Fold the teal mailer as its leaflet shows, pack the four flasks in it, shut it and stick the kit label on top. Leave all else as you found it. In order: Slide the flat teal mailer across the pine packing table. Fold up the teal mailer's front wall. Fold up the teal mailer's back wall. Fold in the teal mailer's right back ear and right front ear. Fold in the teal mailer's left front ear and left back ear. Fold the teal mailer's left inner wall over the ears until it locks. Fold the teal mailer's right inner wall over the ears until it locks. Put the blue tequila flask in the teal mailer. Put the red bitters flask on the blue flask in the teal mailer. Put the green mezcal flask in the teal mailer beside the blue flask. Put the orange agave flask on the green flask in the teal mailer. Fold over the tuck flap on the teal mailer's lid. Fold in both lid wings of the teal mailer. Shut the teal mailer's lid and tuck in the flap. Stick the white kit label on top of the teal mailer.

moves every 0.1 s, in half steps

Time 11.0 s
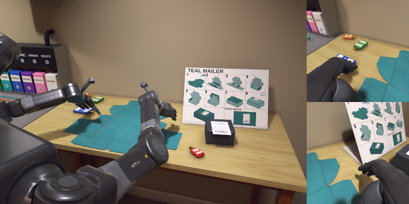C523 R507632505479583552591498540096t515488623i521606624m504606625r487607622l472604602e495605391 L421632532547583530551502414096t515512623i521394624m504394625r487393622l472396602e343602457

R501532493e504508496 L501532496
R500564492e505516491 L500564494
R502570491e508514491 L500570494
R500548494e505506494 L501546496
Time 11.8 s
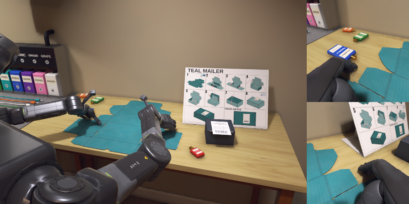C523 R507646504480583552591497541096t515488623i521606624m504606625r491609621l472604602e497608389 L421646531547583531551504414096t515512623i521394624m504394625r491391621l472396602e343607456

Rr497498501
R503510500r497498501 Lr497503501
Rr496497501 Lr496503501
R500508492 L500508492
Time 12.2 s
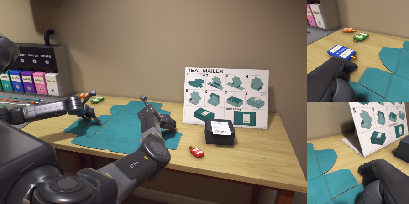C523 R507646504481583552591496540096t515488623i521606624m504606625r491608621l472604602e496608389 L421646531546583532551504414096t515512623i521394624m504394625r491392620l472396602e343607456

R498502476r495497502 L496502478r495503502
R492500455 L490498458
R484498437r494495502 L482498437r494506503
R480500427r494494502 L478500426r494507503
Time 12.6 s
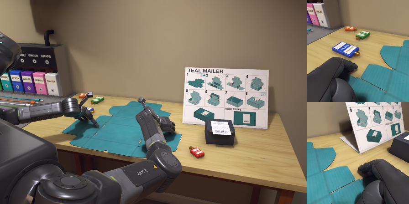C523 R505646495480583552591496541096t515488623i521606624m504606625r488609621l472604602e504613383 L419646523547583531551504414096t515512623i521394624m504393625r489390621l472396602e338607454

R480502424r495493502 L477502422r494507502
R478504426499500504500e540528447 L477504422496498499500r494507502e458490483
R478504429r496493502e536522449 L477504425r495507502e461488483
R481506431 L477504427496498499500r495507502e464488483
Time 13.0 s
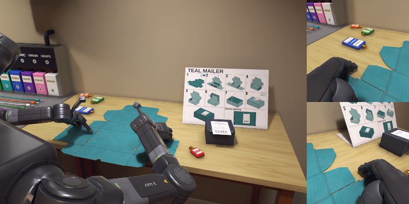C523 R501645483480583553591496541096t515488623i521606624m504606625r487608621l472604602e512618372 L415645510547583531551504414096t515512623i521394624m504394625r487392622l472396602e330605451

R483506436497498503500 L480506433
R483506447r497493501 L483506444
R490506461 L490506458r496507501
R495496479 L495496476
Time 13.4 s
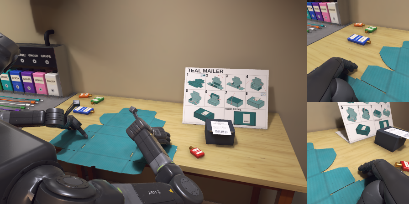C523 R497645472479583552591496542096t515488623i521606624m504606625r487606621l472604602e516622365 L411645499547583532551504414096t515512623i521394624m504394625r487393621l472396602e325604448

R500476497 L501478493r497507501
R495458485502498504500t500501500i500499500m500499500r499497501 L517462496497502500500
R485444451506492503500r501501500e530490470 L542450490500510503500r500500501
R474454416509484502500t500504501i500497501m500497500r502502499l500498501e543498439 L556456478503524506500r501496500
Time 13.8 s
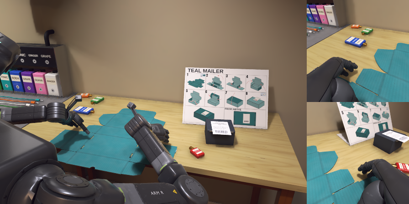C523 R495638466476582553589497545096t515489623i521604624m504606625r486603622l472604602e519620363 L416638498547584528547504412096t515512623i521394624m504394625r484398623l471396602e327604450

R466468401514474502500t500501501i500499501r502501499e546508414 L553466475508538510500r502495499
R460486396519464503500t500503501i500497501m500496500r501498500l500497502e543516393 L543482477510548512500
R456498397520458505500r501498500e541516378 L537492480511554515500r502498499
R456504394523454505500t500505501i500497500m500495500r500496500e537506368 L535496480511556515500
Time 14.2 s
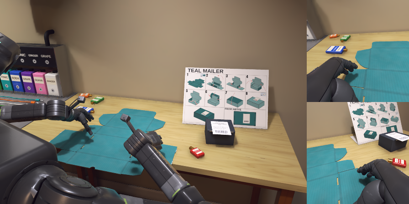C523 R487635448463575555578492562094t515491624i521599626m504602625r487602622l472601604e528623343 L424635493547586519519512402096t515512623i521394624m504394625r486394622l472396602e328602451

R454506393524452503500i500500499l501497501e531494363 L535496480511558515500
R454506393523454505500t500504500i500502499m500495500r500495500l501497502e524482367 L532498480511558515500
R453506392523454505500e517470369 L535498480511558515500
R453508395524452506500i500498498m500495500r500495500l500496502e510460379 L535496480511558515500
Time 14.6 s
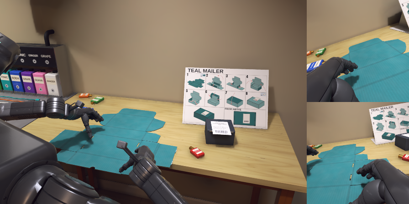C523 R476636424442564550551481584084t515497626i521595627m504596625r487597622l472598606e533620315 L432635489542591506471519406096t515512623i521394624m504394625r487393622l472396602e326599451

R456508397526452505500i500503498l500500501e508450393 L535496480511558515500
R465506417519464503500t500501499i500508498l500499501 L536498481511558515500
R481502456509482502500t500499500i500507499l500499501 L537498480512558516500
Rt500507501i500496500m500498500 L536498481512558516500
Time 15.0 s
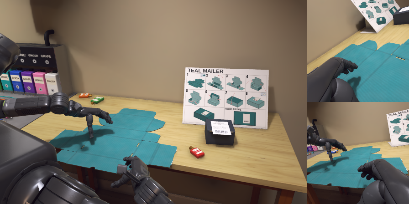C523 R469637410431557544534472590085t515497625i521601626m504593625r487594622l472596607e534612300 L439635484531595498434520428096t515512623i521394624m504394625r487393622l472396602e330596453

R500500500501498501500t500502500i500497500m499500500 L535500480511558515500
R501500501t500502500i500495499m500501500 L536498479511558515500
Rm500501500 L536496479512558516500
Ri500496500 L536498479512560516500e551488522
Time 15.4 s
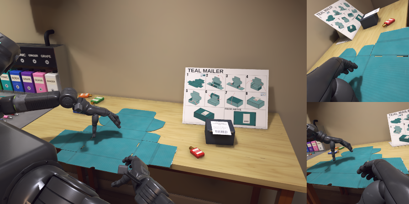C523 R470637410430557544534472590079t515500625i521595625m504593625r487594622l473594608e534612299 L446635480518598495409515462096t515512623i521394624m504394625r487393622l472396602e337595457

Rt500509500i500497501m500497500 L536498479511558515500
Rt500500499i500499500m500500501 L536498479511558515500
Rt500504500i500497500m500499500 L534502477511556515500
Rt500495500i500501500m500501500 L530512479510552512500
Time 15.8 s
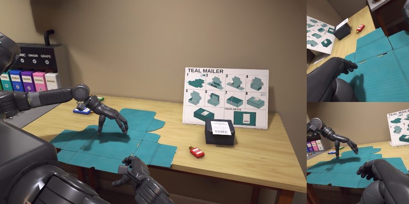C523 R470637410430557544534472590073t515504625i521592626m504592626r487594622l473594608e534612299 L453636476506600497400506502096t515512623i521394624m504394625r487393622l472396602e350594461

Ri500501500 L525526482509544511500
Rm500501500 L516528488506530508500
L507516493504514504500
L500504497501504501500
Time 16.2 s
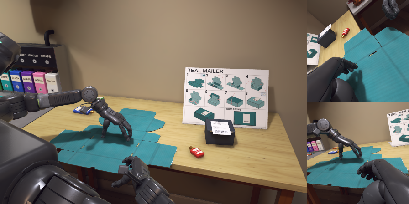C523 R470637410430557544534472590078t515500625i521593626m504593625r487594622l473594608e534612299 L456641474501600500402501521096t515512623i521394624m504394625r487393622l472396602e358596462

hold
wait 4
L499498501
hold
hold
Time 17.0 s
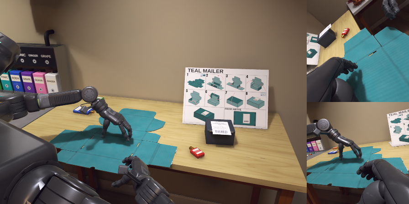C523 R470637410430557544534472590078t515500625i521593626m504593625r487594622l473594608e534612299 L456641474500600500402501521096t515512623i521394624m504394625r487393622l472396602e359596462

hold
Re497506500
Re490520493
Re483532489
Re474540487
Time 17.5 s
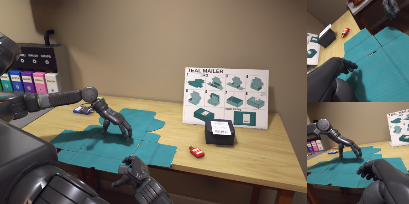C523 R470637410430557544534472590078t515500625i521593626m504593625r487594622l473594608e532616298 L456641474500600500402501521096t515512623i521394624m504394625r487393622l472396602e359596462

Re471544487
Re468546487
R497498500e464550489 L499500499
Re456556489
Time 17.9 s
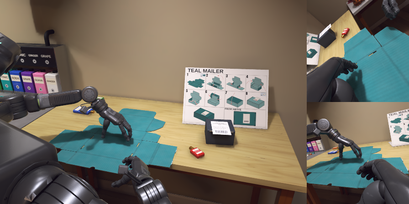C523 R470637410430557544534472590078t515500625i521593626m504593625r487594622l473594608e525625296 L456641474501600500402501521096t515512623i521394624m504394625r487393622l472396602e358596462

Re449560491
Re439566493
Re429572497
Re420574505
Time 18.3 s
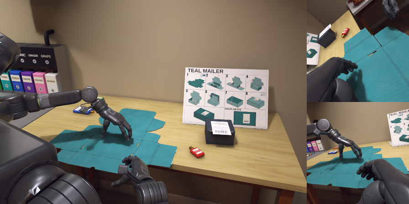C523 R470637411430557544534472590078t515500625i521593626m504593625r487594622l473594608e513638294 L456641474500600500402501521096t515512623i521394624m504394625r487393622l472396602e358596462

Re408574511
R499498499e423556513
Re459528509
R500500497499500499500
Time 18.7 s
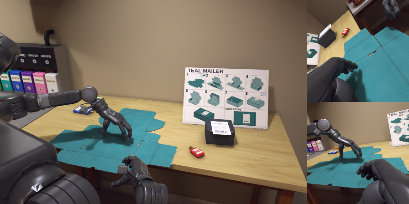C523 R469637410430557544534472590078t515500625i521593626m504593625r487594622l473594608e499649296 L456641474501600500402501521096t515512623i521394624m504394625r487393622l472396602e359596462

hold
R500498500
L499498499
hold
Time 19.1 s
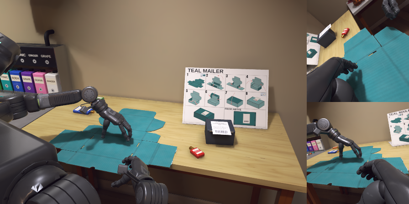C523 R470637410431557544533472590078t515500625i521593626m504593625r487594622l473594608e499650296 L456641474501600500402501521096t515512623i521394624m504394625r487393622l472396602e358596462

Le504524496
Le508544491
Le511554488
Le512552487
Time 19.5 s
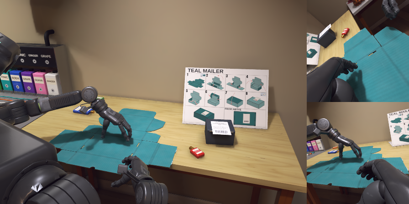C523 R470637410431557544533472590078t515500625i521593626m504593625r487594622l473594608e499649296 L456641474501600500402501521096t515512623i521394624m504394625r487393622l472396602e360603461

Le516552485
Le519552482
Le523552481
L501498499e527552479
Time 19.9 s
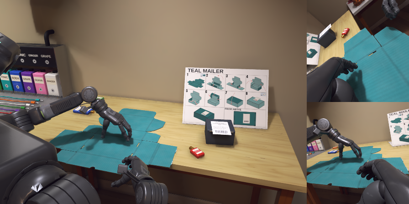C523 R470637410431557544533472590078t515500625i521593626m504593625r487594622l473594608e499649296 L456641474501600500402501521096t515512623i521394624m504394625r487393622l472396602e363614457

Le529550477
Le522534482
L499498499
hold
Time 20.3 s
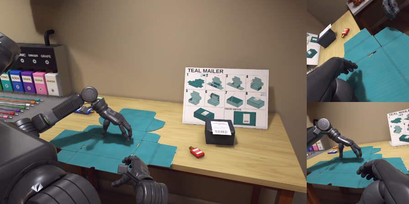C523 R470637410431557544533472590078t515500625i521593626m504593625r487594622l473594608e499649296 L456641474501600500402501521096t515512623i521394624m504394625r487393622l472396602e368621454

hold
hold
R474518498500496524500 L500522500
R449540499496494548500 L503544500500502500500
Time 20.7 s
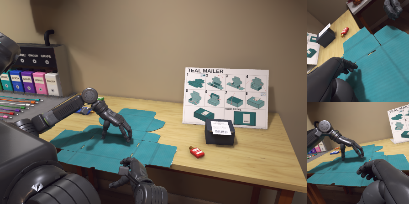C523 R468638410427553543534474590078t515500625i521593626m504593625r487594622l473594608e498650296 L456642474501600500402501521096t515512623i521394624m504394625r487393622l472396602e367621454

R438554500494494560500e443524483 L501550499500502500500
R439556501496494558500e440524489 L500538500
R445566507500494557500e432524497 L499526499
R457572517504496549500 L499524499
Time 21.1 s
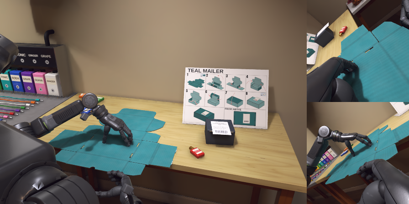C523 R453651411409515537537493593078t515500625i521593626m504593625r487594622l473594608e486654293 L457647474503600501402503521096t514513623i521394624m504394624r487393622l472396602e367624452

R468558538504500537500
R475528553502500521500 L497524500
R485480554496502496500 Lm500499502
R495446544488502475500
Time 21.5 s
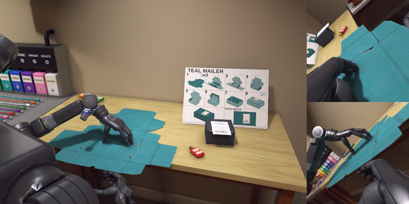C523 R448655419408505538538497593078t515500625i520593626m504593625r487594622l473594608e478659302 L457647474503600501402503521096t515513623i521394624m504394624r487393622l472396602e367624452

R504426534486504462500e564492545 Lt501499501m499499502
R507430528484504458500e528502558
R509434532480504454500i502501500 Lt501498501
R513438545478506447500 Lm499498501
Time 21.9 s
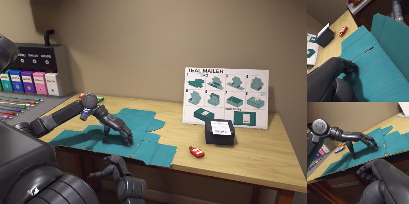C523 R449642425414535537538497592078t515500625i519592626m504593625r487594622l473594608e487659313 L457647474504600501402504521096t515513623i521394624m504394625r487393622l472396602e366624452

R518446557476506443500i503501500 Lm499498501
R520456567475504442500i501500500 Lt502498501
R520472573475502442500i500500499m502503500e552442656
R521490581472502442500m502504499e559420646 Lm499498501
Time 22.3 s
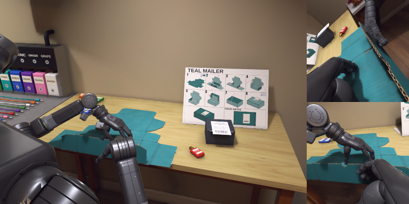C523 R453635437436570531541497591077t515500625i522593626m503590626r487594622l473594608e494653342 L456647474504600501402503522096t515512623i521394624m504394625r487393622l472396602e366624452

R520500573477504451500i499500500e552420615
R515502543487502472500m501506499e530450562
Rm500505500r500503500
Rr500504500
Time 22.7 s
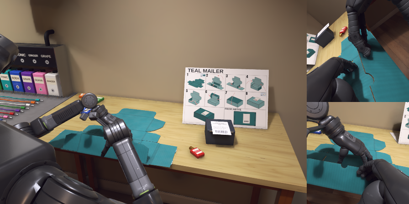C523 R455635446454585524542497591078t515500625i521593626m505593625r488591622l473594608e501642358 L456647474504600501402503522096t515512623i521394624m504394625r487393622l472396602e366624452

R504504490503498508500r500505500
R497502465511496526500
R492504441517496540500m499502500r500504499
R487512431520496546500
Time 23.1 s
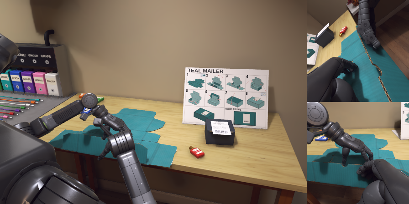C523 R453634438438573531541496591080t515500625i521593626m505596625r488596621l473594608e501648347 L456647474504600501402503522096t515512623i521394624m504394625r487393622l472396602e366624452

R487524431521496549500r500499500
R486538433521494549500m499500500 Lm498498501
R496518439514496535500t500498500i500503500m499503500r500501500l500503499 L496514502496498507500
R515466457500498503500m500501500 L492490506492494506500
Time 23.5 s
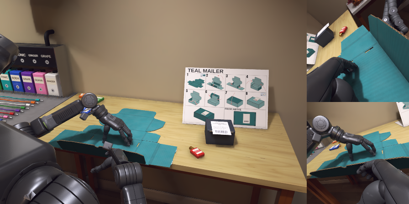C523 R451636425421550536540496592082t515499625i521595626m504597625r488596621l473595607e497655320 L456647474503600499402503521096t515511623i521394624m504392626r487393622l472396602e366624452

R527420479489496474500t500495500i500505500m500503500r500504500l500505498 L484468518483484506500t501497501i500501500m500501500r500501500l500501500
R530408497484496461500 L473454530473474503500t500501500
R522418520483496457500t500495500i500505500m500504500r500505500l500504498 L461454537465466500500t499500500i500501500m501503499r500502500l500501501
R511436550481496453500 L450460543457460499500
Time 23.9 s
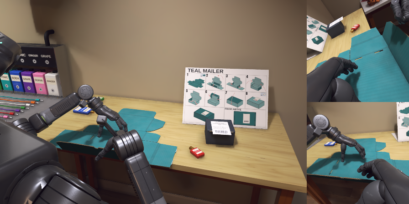C523 R456622425435570529537496593091t515494625i521600626m504599625r488600621l473599605e509645339 L451640479503598483400503505096t515511623i521396624m504394625r487395622l472397602e365621454

R502452578479496449500t500496499i500504499m500505500r500505500l499504498 L444464546453456501500t500498501i500502501m500499500r500502500l500501501
R493464594481496447500 L443466548450454501500t500499500i500501501m500502500
R487476600482496451500t500497499i500503499m500504500r500503500l500503498e500378627 L444466546452454499500t500499500i500503501m500501500r500502500l500501501
R480490601484496453500r500502500l500502499e502362607 L444466546452454499500t500499500i500502500m500503500r500501500
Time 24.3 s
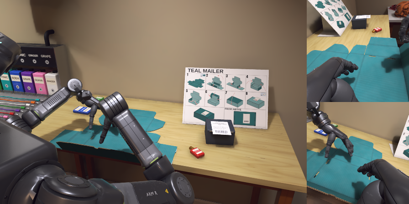C523 R456615446467593514532497595096t515490624i521602625m504605625r488605621l472602604e511623370 L439632489516585450405499468096t515509624i521399626m504396625r487397622l472398604e359618455

R480504599485498454500t500498500m500502500r500502500l500502499e487374588 L444470544453454501500i500501500m500503500r500502500l500501501
R480518593487498458500i500502499e457410577 L445474542453454501500t500494501m500501500r500501500
R481538580490498466500t500499500e445454558 L448482539452454499500t500498501i500495499m500501500r500502500l501500500
R480564563492498476500e448486539 L451488536452454499500t500497501m500501500l500501500
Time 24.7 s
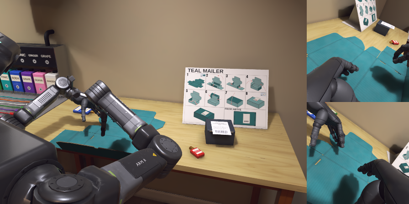C523 R453620462492600505530498595096t515488623i521603625m504606625r487607621l472604602e504603386 L429627497533567433418485444090t515505625i521402627m504398625r488398622l472400604e353617454

R486584542495500485500e461516519 L453494533452456499500t500494501i500498499m500503500r500502500l500501500
R491596522498500490500 L456500530452454499500t500500499
R495586509 L456504527450454501500t500499500m500501500l500501501
R497546500 L456504527453454501500t500494501i500505501m500503500r500501500
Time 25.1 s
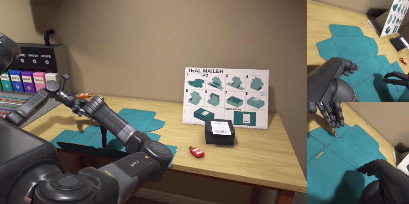C523 R451639468501600501530498595096t515488623i521601626m504606625r487607621l472604602e498608388 L419626505559539430442460429088t515503625i521400626m504400625r488400621l472400605e346618452

L456504527453454501500t500501500i500501500m500501500r500502500
L454504526452454499500t500497500i500501500m500501500
L456502525452454499500t500504499i500498499m500501500r500502500
L456504525452454499500t500501500i500499500l500501500
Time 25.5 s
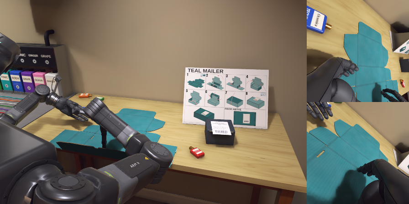C523 R451639468500600502530498595096t515488623i521601626m504606625r487607621l472604602e498609388 L411626511581517444466435432085t515502625i521402626m504402625r488402621l472401605e338619449

L459502524452454499500t500494501i500504501m500504500l500502501
L457502523450454501500t500501500i500501500m500501500r500501500
L465500517460464499500t500494500i500504500m500502500
L482498508479480500500t500487500i500506500m500503500
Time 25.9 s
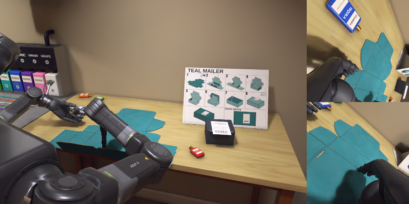C523 R451639468500600502530498595096t515488623i521601626m504606625r487607621l472604602e498609388 L403627517594502466483417447079t515498626i521405626m504405625r488403621l472403606e331619445

Lt500481500i500509501m500505500
Lt500507499i500498499m500499500
L503498497
R501498499
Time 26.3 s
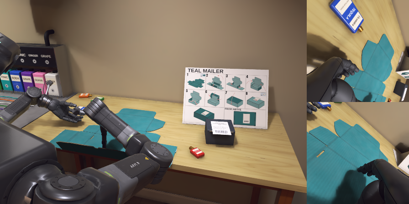C523 R451639468500600502530498595096t515488623i521601626m504606625r487607621l472604602e498609388 L403627517594502467484416448079t515499625i521405625m504405625r488403621l472403606e331619445

hold
hold
L503496494
hold
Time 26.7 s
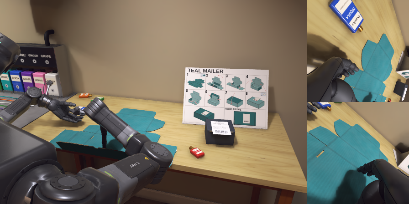C523 R451639469500600502530498595096t515488623i521601626m504606625r487607621l472604602e498609388 L404627517594502467484416448083t515502625i521404625m504404625r488403621l472403606e331619445

hold
hold
R501520496500498500500 L501498496
R503540497
R503542497 L504496496
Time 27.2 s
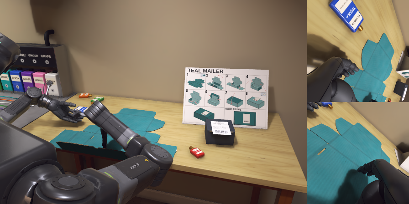C523 R452644468500600502529498596096t515488623i521601626m504606625r487607621l472604602e498611387 L404627516594502467484416448083t515502625i521404625m504404625r488403621l472403606e330619444

R503526497501500499500 L506496497500498500500
R500508494514500494500
R498496490527500492500 L503498494
R497490486534500490500 L503496494
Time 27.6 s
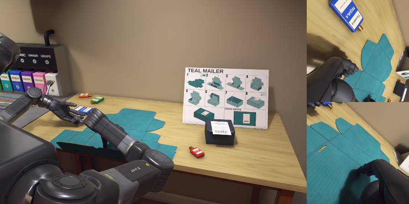C523 R452647468503600508529492595096t515488623i521601626m504606625r487607621l472604602e500615384 L404627516595502468484416448083t515502625i521404625m504404625r488403621l472403606e330620444

R498492485536500490500e519516479 L504496496
R496494483536500490500 L506498497
R498496485536500490500t501500500 L506498497
R498498485535500489500t501500500
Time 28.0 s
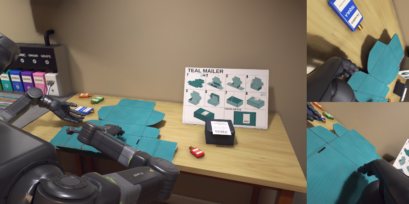C523 R451644467511593535527464589096t515488623i521601626m504606625r487607621l472604602e503618380 L405627516595502468484416448083t515502625i521404625m504404625r488403621l472403606e330620444

R495498485534500490500 L508496494499500499500
R497500489522500493500t501500500 L533496487498504493500
R500500494511500497500 L560498482495508487500
L574498478494510483500
